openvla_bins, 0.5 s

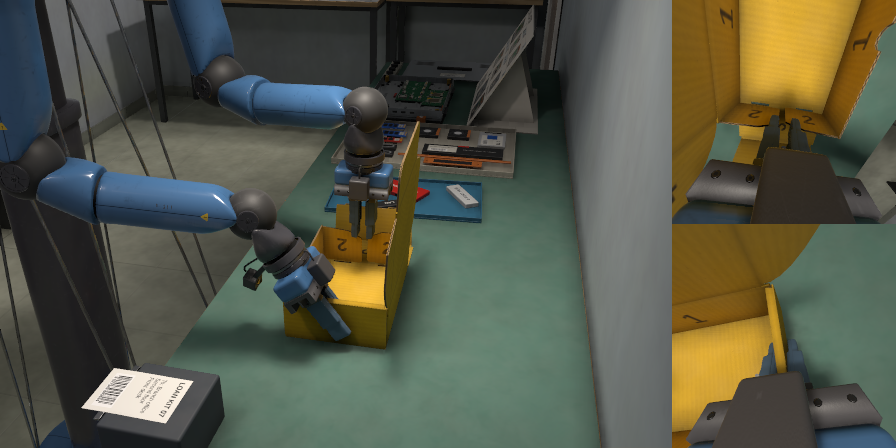R 8 157 1034, 59 77 25, -24 46 -85, 14. L 49 9 1214, 1 88 47, -97 -12 23, 16. Base. Camera 657, -2 -88 -47

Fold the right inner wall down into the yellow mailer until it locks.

128 128 128 128 128 128 25 128 128 128 128 128 128 46 128 128 128
